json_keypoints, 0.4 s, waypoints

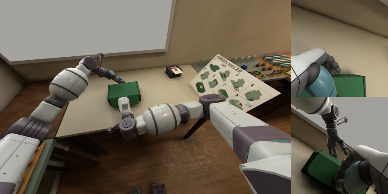R 597 63 60, 62 2 -78, 78 2 62, 0, tips 21 52 152, 31 66 155, 6 63 154. L 785 68 105, -43 -78 -45, -70 -3 71, 81, tips 21 -8 153, 30 -108 155, 7 -109 155. Base. Head -10 50. Camera 175 -13 619, 63 -11 -77, -17 -98 0
{"right": {"points": [522.1, 60.1, 153.9, 589.1, 62.5, 53.9, 604.7, 63.0, 66.3], "thumb": [20.6, 52.0, 151.9], "index": [30.7, 66.0, 154.5], "middle": [5.7, 62.9, 153.9]}, "left": {"points": [836.6, 161.3, 159.8, 749.3, 66.5, 141.4, 819.8, 69.2, 69.4], "thumb": [21.4, -7.6, 153.4], "index": [29.7, -108.4, 155.0], "middle": [6.7, -109.3, 154.6]}, "base": [0.0, 0.0, 0.000], "head": [-0.174, 0.874]}

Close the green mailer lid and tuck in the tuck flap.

{"right": {"points": [468.5, 58.1, 214.9, 536.5, 60.0, 115.6, 552.2, 60.5, 128.4], "thumb": [20.8, 52.5, 151.7], "index": [30.7, 66.2, 154.9], "middle": [5.8, 62.5, 153.5]}, "left": {"points": [836.3, 161.2, 159.2, 749.3, 66.5, 140.8, 818.8, 69.1, 69.2], "thumb": [21.6, -7.6, 153.5], "index": [29.6, -107.9, 155.0], "middle": [5.4, -107.2, 154.6]}, "base": [0.1, -0.2, 0.000]}
